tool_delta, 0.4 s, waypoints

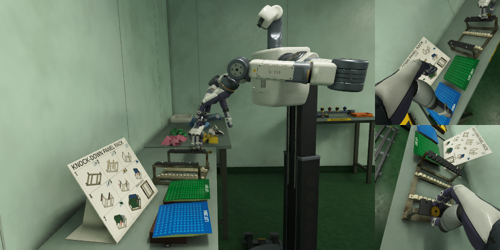R 48 385 1538, 0 100 0, -52 0 -85, 25, tips 12 27 124, 24 66 125, 5 67 125, -10 43 56, -22 41 51. L 97 161 995, 0 100 0, 81 0 -59, 96, tips 15 12 123, 21 -106 124, 4 -106 125, -13 -107 122, -28 -104 102. Base. Camera 1336, -1 16 99, 100 5 0

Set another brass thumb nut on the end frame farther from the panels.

R500499500500500500518t503491500i499511500m501508500r500497508l500498506 L500500500 B500500500
